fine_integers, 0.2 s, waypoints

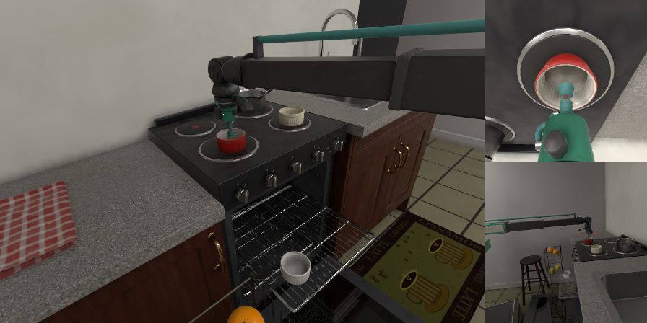R 1122 -150 958, 0 0 -100, 0 100 0, 0. Camera 654 378 1266, 55 -67 -50, -80 -60 -8
112222,-14952,95751,-3,-31414,9,0

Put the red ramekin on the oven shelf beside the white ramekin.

112203,-14950,93781,-5,-31421,7,0
